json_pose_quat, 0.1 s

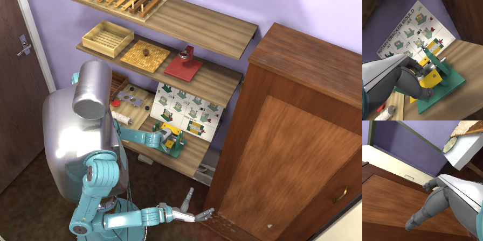R 396 -348 312, 87 48 14, 50 -81 -31, 96, tips 15 -12 123, 21 106 124, 4 106 125. L 391 124 102, 11 14 -98, -69 -71 -18, 49, tips 15 -15 124, 21 -79 125, 4 -79 125. Base. Camera 44 -839 1534, 26 58 -77, 95 -31 8
{"right": {"position": [0.396, -0.348, 0.312], "rotation": [0.304, -0.655, -0.062, -0.689], "gripper": 0.096, "thumb": [0.015, -0.012, 0.123], "index": [0.021, 0.106, 0.124], "middle": [0.004, 0.106, 0.125]}, "left": {"position": [0.391, 0.124, 0.102], "rotation": [0.087, -0.923, 0.373, -0.024], "gripper": 0.049, "thumb": [0.015, -0.015, 0.124], "index": [0.021, -0.079, 0.125], "middle": [0.004, -0.079, 0.125]}, "base": [0.000, 0.000, 0.000]}

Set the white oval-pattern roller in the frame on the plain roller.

{"right": {"position": [0.395, -0.348, 0.312]}, "left": {"position": [0.382, 0.136, 0.141], "rotation": [0.102, -0.921, 0.369, -0.069]}}
